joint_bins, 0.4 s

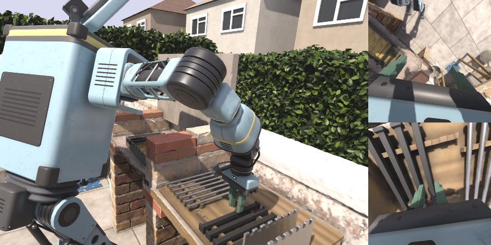R joints 90 124 -113 112 87 -50 21, 110 -621 67, 0 1 -100, 57 82 1, 26. L joints 129 67 -78 124 115 -110 63, 342 308 400, 0 0 -100, 0 100 0, 110. Torso joints 464. Base. Camera -538 -707 506, 89 39 -26, 41 -91 5

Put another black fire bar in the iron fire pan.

134 119 111 120 124 139 131 59 128 128 128 128 128 128 128 255 128 128 128 128
